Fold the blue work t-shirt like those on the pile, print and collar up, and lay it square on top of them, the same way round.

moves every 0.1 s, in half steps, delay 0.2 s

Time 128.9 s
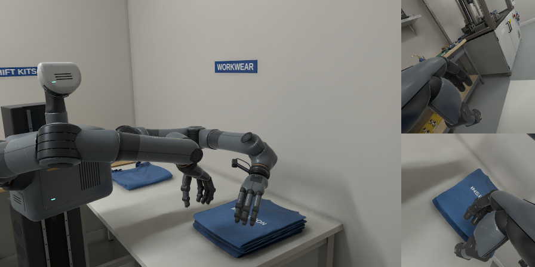C512 R489609512492599491566512574047t517515623i526578624m506578625r485579621e418542435 L524609476474592471523535591047t517485623i526421624m506422625r485421621e491572582

B502500527
R502502500500498500500 L504502501e499492504 B503500534
L501500504 B504500540
B504500546
B505500553
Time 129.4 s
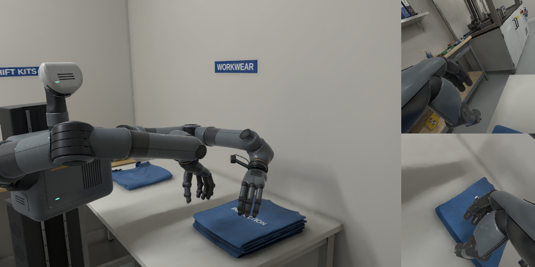C512 R490609523493599491557512581047t517515623i526578624m506578625r485579621e427542439 L529609491477592468513535593047t517485623i526421624m506422625r485421621e485571593

R500500502 B505500559
B506500564
L500500502 B506500568
B506500573
B506500578
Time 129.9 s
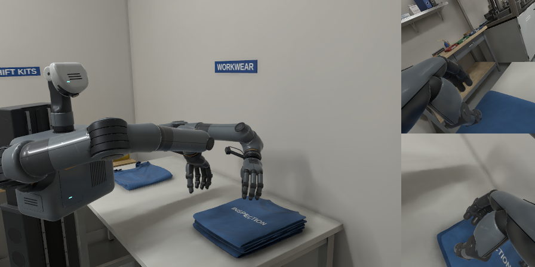C512 R489608547495599489538512592047t517515623i526578624m506578625r485579621e446542452 L534609524485592464493535593047t517485623i526421624m506422625r485421621e469571614

R498500502 L498498502 B507500581
B508500583
B508500585
B507500587
B507500588
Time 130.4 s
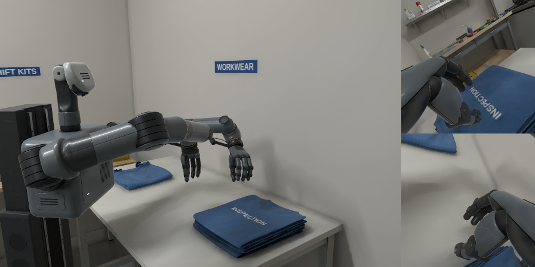C512 R480609578499599488509512599047t517515623i526578624m506578625r485579621e467542474 L529609569496592461466535587047t517485623i526421624m506422625r485421621e441571636

B507500587
B508500586
B508500586
B507500582
B507500579
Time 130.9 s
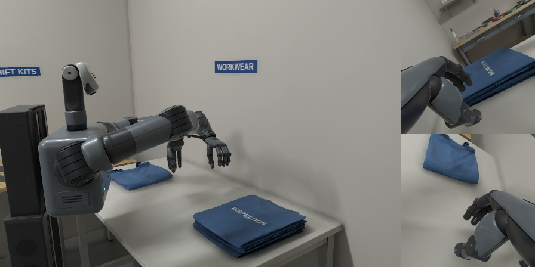C512 R460609606503599489478512597047t517515623i526578624m506578625r485579621e480542503 L509608614508592462440535572047t517485623i526421624m506422625r485421621e404571649

B507500576
B507500573
B506500568
B506500563
L500500498 B505500557
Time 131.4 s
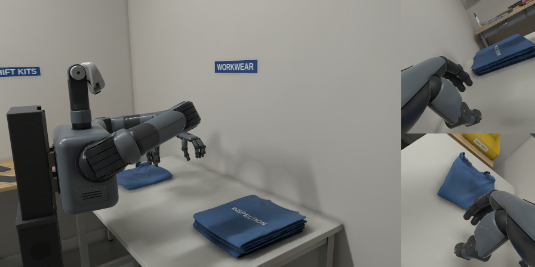C512 R437609624506599490453512587047t517515623i526578624m506578625r485579621e484542531 L482608645518592465423536553047t517485623i526421624m506422625r485421621e372571650

B504500550
R502498498 L502500498 B504500544
B504500536
B503500529
B502500522
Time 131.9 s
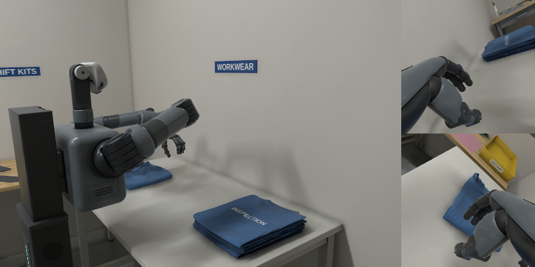C512 R419608632507599491438512577047t517515623i526578624m506578625r485579621e482542549 L460609661525592469415536538047t517485623i526421624m506422625r485421621e350571647

R502500498 L502498498 B501500515
R502500498 L504498497 B501500507
hold
hold
hold
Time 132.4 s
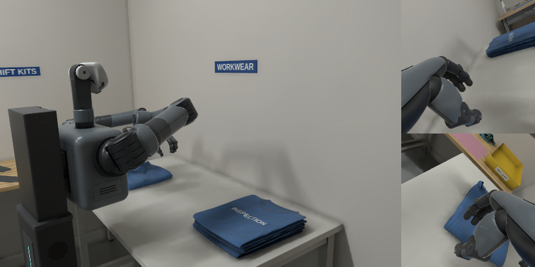C512 R414608634508599491434512574047t517515623i526578624m506578625r485578621e481542554 L454608665526592470413536534047t517485623i526421624m506422625r485421621e345571645

hold
R498500500i500501500m500501500r500501500 L498500500t500501500m500499500r500499500
R499506504t500498500i500503500m500503500r500503500 L499506504504506501500t500502500i500498500m500497500r500497500
R497514508502502502500 L499514510506510503500
R495520511502504502500 L498518514509514505500
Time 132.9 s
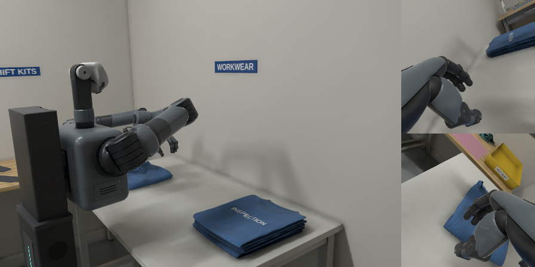C512 R414609634508599491434512574048t517514623i526579624m506579625r485579621e481543554 L454609665525592471413535536048t517486623i526421624m506421625r485421621e346572645

R494522515504504501500 L496522517511518507500
R492524517505504503500 L497524519513520506500
R492526517505506503500 L497524519515520506500
R492528517 L495526521515522506500
R490528518505504503500 L495528523515522508500
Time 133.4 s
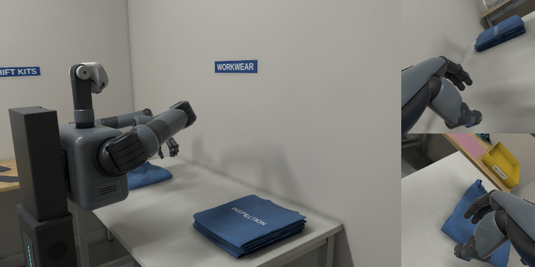C512 R412615638505600494437508577051t517513623i527581624m506581625r484581621e479546557 L453615670516596478419526553051t517487623i527419624m506419625r484419621e353575647

R490528518505506503500 L495530523515522508500
R493528519505506503500 L495530521515522508500
R493528519505504503500 L495528519515522506500
R490528518505504503500 L495526519515522506500
R492526515504504501500 L497524519515520506500
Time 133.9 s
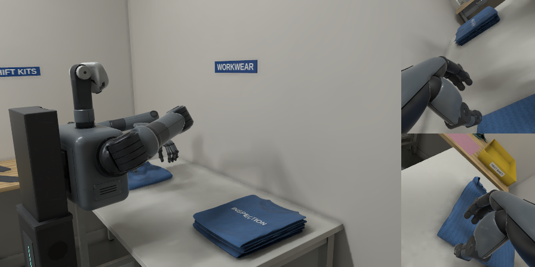C512 R410623644502600497440504580051t517513623i527581624m506581625r484581621e476551560 L451623676507599489431513571051t517487623i527419624m506419625r484419621e363578648

R494522515504504501500 L496522517513518506500
R494518513502504502500 L496520515511516507500
R495516509502504502500 L498516512509512505500
R499510504 L501508506
L500502502502502500500
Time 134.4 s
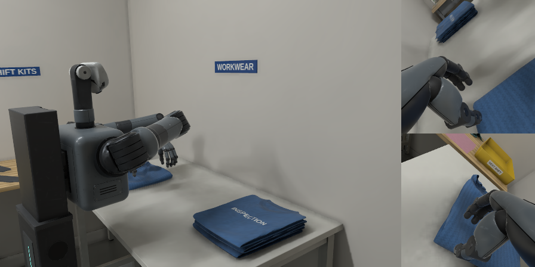C512 R408629648500600499443501582051t517513623i527581624m506581625r484581621e473555562 L450629681500600499443501582051t517487623i527419624m506419625r484419621e370579649

R498498500
hold
hold
hold
R500500500 L498502500
L498502502
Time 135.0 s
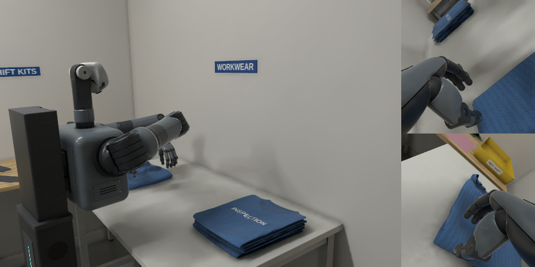C512 R408629648500600500444500583051t517513623i527581624m506581625r484581621e473555562 L450629681500600500444500583051t517487623i527419624m506419625r484419621e370579649

hold
R500500500 L500500500
hold
R500500500
R498504502 L498504500
R499512504500498500500 L496510503500498500500
R497520505500494500500 L495518505
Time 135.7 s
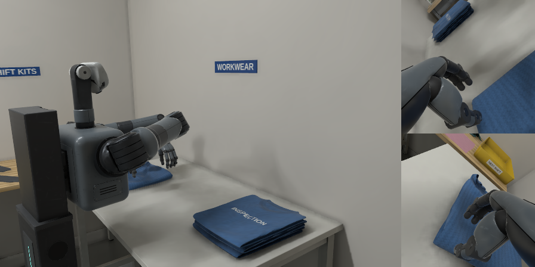C512 R408629648500600500444500583051t517513623i527581624m506581625r484581621e472556562 L450629682501600500444500583051t517487623i527419624m506419625r484419621e370579649

R497524506500494500500 L493524505500496502500
R497528508500494500500 L491528505500496502500e494500499
R495530509500494500500 L491528507500496500500e496502499
R495530509502494500500 L491528507500496500500
R495528509502494500500 L491530507500496500500
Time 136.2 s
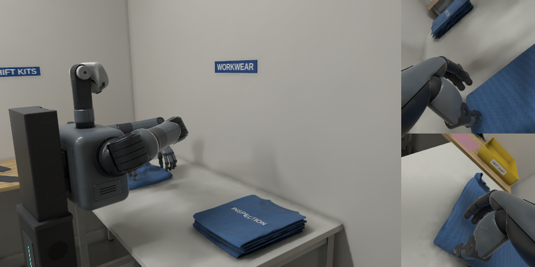C512 R407635650500600500440500580051t517513623i527581624m506581625r484581621e470563563 L448635683500600500441500581051t517487623i527419624m506419625r484419621e369580648

R497526506500494500500 L493526505502496500500
R497522505500494500500 L495520505502496500500
R499514504500496500500 L496514503
R500506502
hold
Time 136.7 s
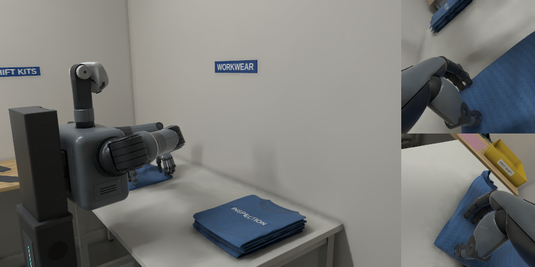C512 R406642652500600500436500576051t517513623i527581624m506581625r484581621e468570564 L446642685500600500438500579051t517487623i527419624m506419625r484419621e369583648

hold
R500500500
hold
hold
hold
Lm500501500
Lt500501501
Lt500501500
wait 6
Lm500500499
hold
hold
Lm500499500
hold
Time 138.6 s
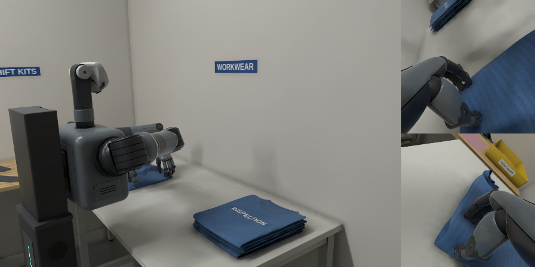C512 R406643652500600500435500576051t517513623i527581624m506581625r484581621e468571564 L446642685500600500438500579052t517487623i527419624m506418625r484419621e369583648

Lm500499501
hold
Lm500500501
hold
hold
hold
Lt500500501
hold
Lm500501500
hold
hold
Lt501501500
hold
hold
Lt500501499
hold
Lm500500499
hold
Lt499500500
Lm500499500
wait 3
Rt500502500i500499500m500499500r500499500 Lt500499500i500501500r500501500
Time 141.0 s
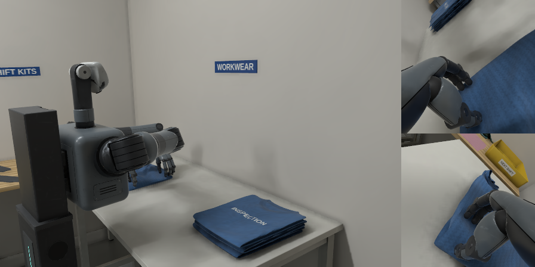C512 R406643652500600500435500576051t517513623i527581624m506581625r484581621e468571564 L446642685500600500438500579052t517488623i527419624m506419624r484419621e369583648

R500502500t500506500i500495500m500495500r500495500 Lt500495500i500505500m500504500r500505500
hold
Ri500495500m500495500r500495500 Lt500495500i500505500m500504500r500505500
Rt500504500i500495500m500495500r500495500 Lt500496500i500504500m500504500r500505500
Rm500495500r500495500 Lt500496500i500504500m500504500r500505500
Rt500503500i500496500m500495500r500495500 Lt500496500i500504500m500504500r501506500
Rt500504500i500496500m500495500r500495500 Lt500496500i500504500m500504500r501506500
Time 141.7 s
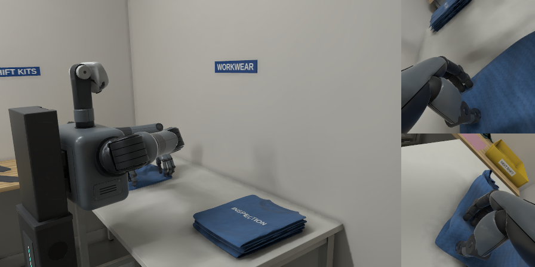C512 R406643652500600500435500576037t517520624i526574624m506573625r485573621e467571564 L446642685500600500438500579040t517482623i526426624m506424624r485427621e369583648

Rt500504500i500496500m500495500r500495500 Lt500496500i500504500m500504500r501506500
Rt500504500i500496500m500495500r500495500 Lt500496500i500504500m500504500r501506500
Rt500504500i500495500m500495500r500495500 Lt500496500i500504500m500504500r501506500
Rt500505500i500495500m500495500r500495500 Lt500496500i500504500m500504500r501506500
Rt500505500i500495500m500494500r500495500 Lt500496500i500504500m500504500r501506500
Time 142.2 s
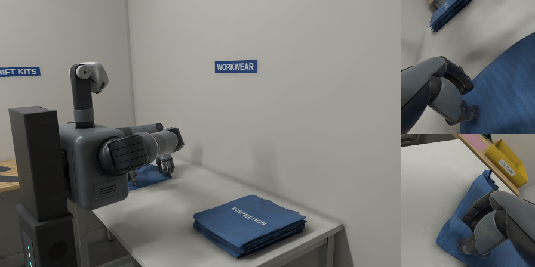C512 R406643652500600500435500576027t517524624i526569625m506566625r486566621e467571564 L446642685500600500438500579029t517477623i525432624m506430624r486436621e369583648

Rt500505500i500495500m500494500r500495500 Lt500496500i500504500m500504500r501506500
Rt500505500i500495500m500494500r500495500 Lt500496500i500504500m500504500r501506500
Rt500506500i500495500m500494500r500495500 Lt500496500i500505500m500504500r501506499
Rt500506500i499495500m500494500r500495500 Lt500495500i500505500m500504500r501506499
Rt500507500i499494500m500493499r500495500 Lt500495500i500505500m500504500r501506500
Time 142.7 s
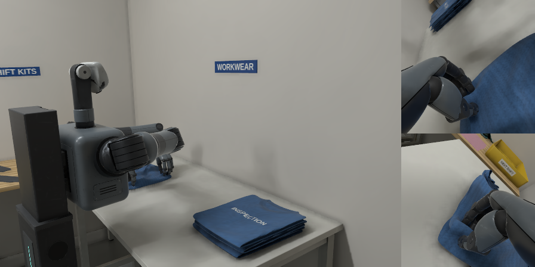C512 R406643652500600500435500576014t516529624i525562625m506558625r486558621e467571564 L446642685500600500438500579019t517471624i525437625m506435624r487445621e369583648

Rt500508499i499494500m500493499r500495500 Lt500495500i500505500m500504500
Rt501509499i499493500m500492499r500495500 Lt500495500i499505500m500504500r500504500
Rt501509499i499493499m500493499r500495500 Lt500495500i499506500m500504501
Rt501503499i499492499r500495500 Lt500494500i499506500m500504501
Rt501510497i499493498m500495497 Lt500494500i499507499m500505500
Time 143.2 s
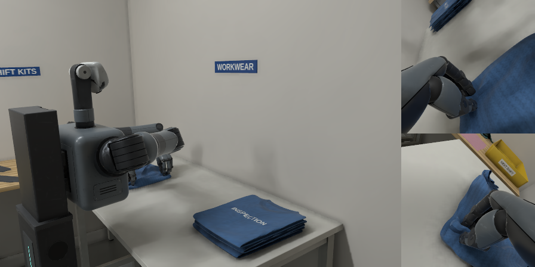C512 R406643652500600500435500576003t516534625i524555626m506552626r487551621e467571564 L446642685500600500438500579006t517465624i524444625m506441625r487452621e369583648

Rt503522492i499487495m500491495 Lt500493499i499508498m500506499
Rt504533487i499483492m500489494 Lt500492499m500507499
Rt505536484i498481491m500487493 Lt500496499i500503499m500506499
Lm500507499
Rm500487493 Lt501489497i500506498m500503498
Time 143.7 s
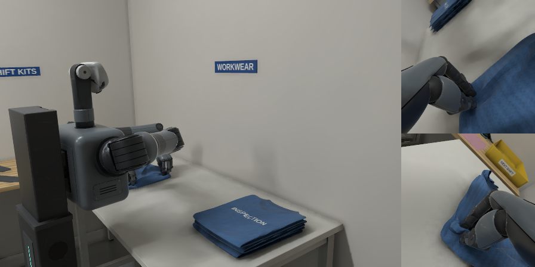C512 R406643652500600500435500576001t516534625i524552625m506552626r487549622e467571564 L446642685500600500438500579000t516464625i524447626m506446626r487452621e369583648

Lt503477492i499512495m500506496
Lt504467486i499518492m500508495
Lt505465484i498520491m500510495
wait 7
R500494498 L500494502498498500500
R498486498 L500488502
R498478500 L500480502
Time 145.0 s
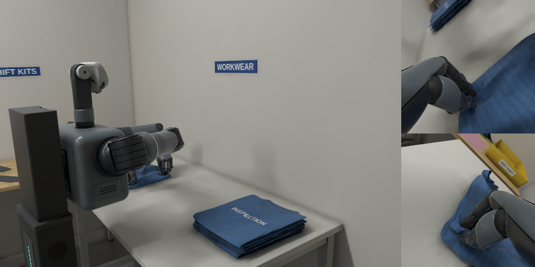C512 R406642652500600500435500576001t516534624i524552625m506552626r487549622e468570564 L446642685500600500438500578000t516462625i524447626m506447625r487452621e369583648

R500472500 L500472500
R500466498 L500464498
R500460498 L500458498
R500454500 L502454500
R500454500 L502454500
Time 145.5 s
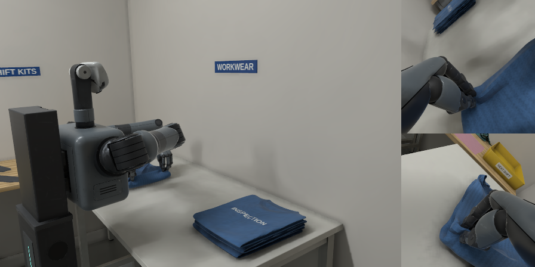C512 R406635652500600500435500576001t515535624i524552625m506552626r487549622e469565564 L446634685500600500438500578000t516462625i524447626m506447625r487452621e367580648

R502458500e502462498 L502460500
R502464500e500466498 L502464500e498482502
R500472500e498480500 L500470498
R500478500e500490500 L500478498
hold
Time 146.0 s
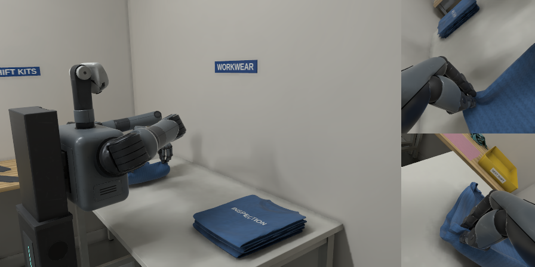C512 R406624652500600500435500576001t515535624i524552625m506552627r487548622e469558563 L446624685500600500438500578000t516462625i524447626m506447625r487452621e367576649

R500496500
L500500502
hold
hold
hold
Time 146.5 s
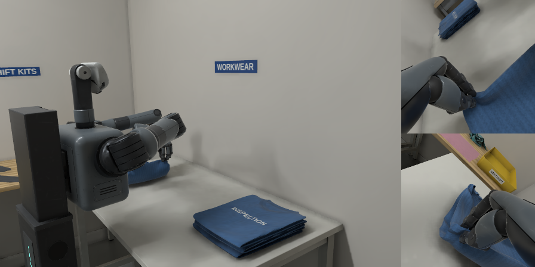C512 R406623652500600500435500576001t515535624i524552625m506552627r487548621e469557563 L446623685500600500437500578000t516462625i524447626m506447625r487452621e367575649

hold
L500498498
R500492498e500492500 L498492498e498494500
R500482498e500482500 L498482500e500482500
R500468500e500470500 L500470500e502470500
R500460498e500460500 L502460498e502458500
R500450498e500450500 L500450498e500452500
R500442498e500446500 L500440500e500448500
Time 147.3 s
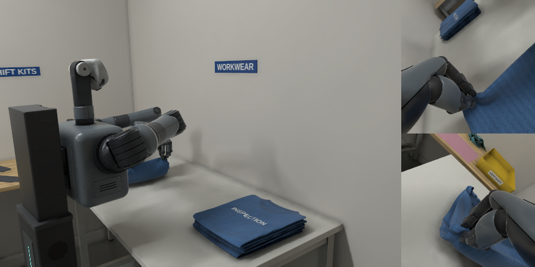C512 R406618652500600500435500576001t515535624i524552625m506552627r487548621e470551563 L446618685500600500437500578000t516462625i524447626m506447625r487452621e367569649

R500440500e500446500 L500440500e500448500
R500450500e500452500 L500450498e500452500
R500452500e500454500 L500452498e500454500
R500456498e500456500 L500456500e500456500
R500460498e500458500 L500460500e500460500
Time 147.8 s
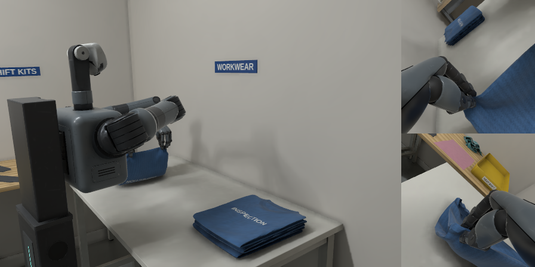C512 R406604652500600500435500576001t515535624i524552625m506552627r487548621e470537563 L446603685500600500437500578000t516462625i524447626m506447625r487452621e367556649

R500462500e500460500 L500462500e500460500
R500458500e500458500 L500458498e500458500
R500454498e500456500 L500454498e500456500
R500456498e500456500 L500456498e500456500
R502456498e500456500 L502456500e502456500
